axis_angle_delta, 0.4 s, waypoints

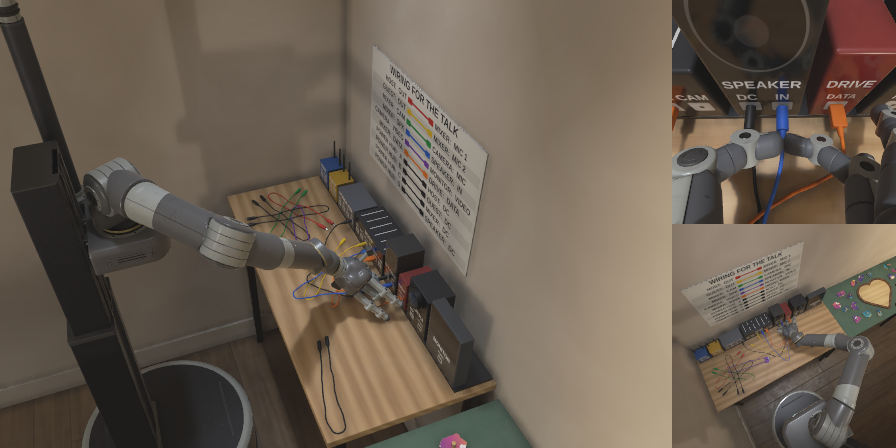R 726 -167 43, 73 -2 -68, -5 -100 -2, 0, tips 0 -12 159, 30 98 175, 0 9 161, -30 96 175. Base. Camera 156 -1349 1382, 26 72 -64, 94 -35 -1

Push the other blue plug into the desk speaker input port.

position: 1.5 0.1 0.1; rotation: -0.55 -0.82 -0.17 0.3; thumb: 0.0 1.7 -1.2; index: 0.0 -0.3 0.2; middle: 0.0 -2.8 -2.0; ring: 0.0 -0.1 0.1
base: 0.0 0.0 0.0
